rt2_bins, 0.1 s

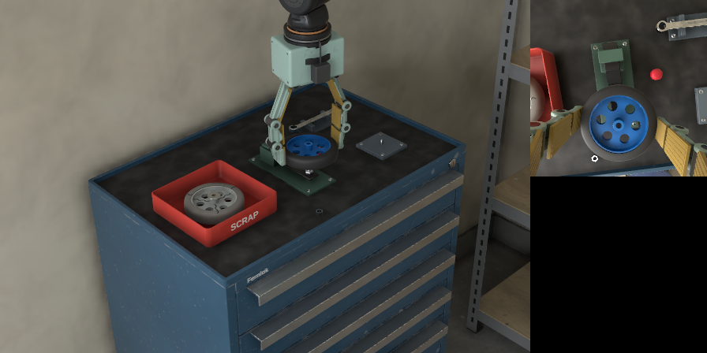R 912 150 86, 0 0 -100, -26 -97 0, 120. Camera -209 1211 1001, 65 -54 -54, -66 -75 -3

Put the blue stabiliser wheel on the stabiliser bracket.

0 128 128 126 128 128 128 98
